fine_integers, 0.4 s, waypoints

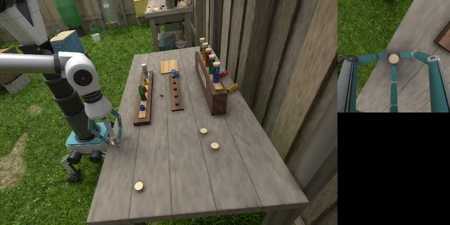R 490 -482 822, 0 0 -100, 99 10 0, 36, tips 0 -24 199, 22 12 199, -21 13 199. Base. Camera 783 -929 1316, -11 77 -63, 99 4 -12
49020,-48234,82155,-21013,-23299,-30,3643,0,-2440,19944,2168,1232,19913,-2106,1256,19933,0,0,0

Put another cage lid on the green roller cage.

49037,-48242,81429,-21028,-23308,-51,2173,0,-1562,19942,1514,896,19910,-1444,851,19931,10,-2,-1
